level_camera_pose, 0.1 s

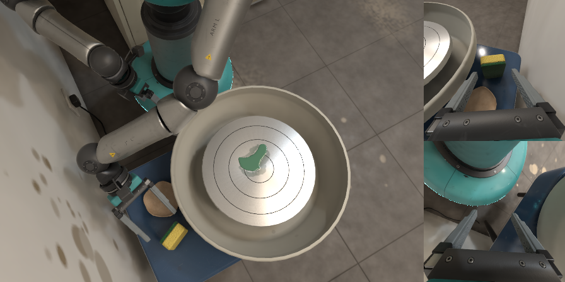R -167 864 404, 34 94 -2, 80 -31 -51, 80. L -125 805 51, 54 64 -55, -67 -7 -74, 80. Camera 903, 1 95 31, 100 -1 0
R458716351534594498580469449080 L469701263554564445433493426080

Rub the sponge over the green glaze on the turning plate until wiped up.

L469701263554564446433493426079
